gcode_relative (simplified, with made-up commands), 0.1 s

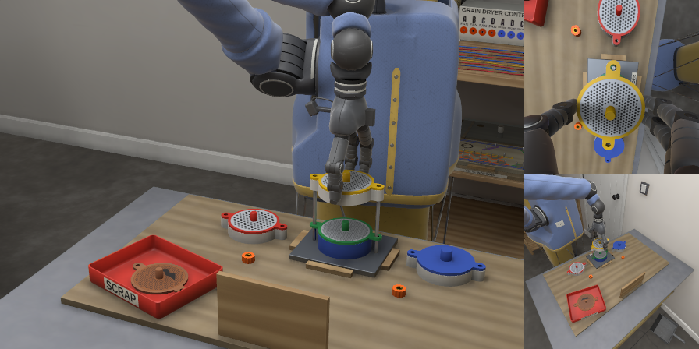R 559 -21 173, 0 0 -100, -97 24 0, 101, tips 0 -65 177, 15 58 178, -15 58 178. Base. Camera 2094 104 874, -90 -17 -41, -18 98 -1

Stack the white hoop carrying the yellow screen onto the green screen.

G91 G1 X-0.9 Y0.1 Z-4.6 A0.0 B0.0 C0.0 S86.5
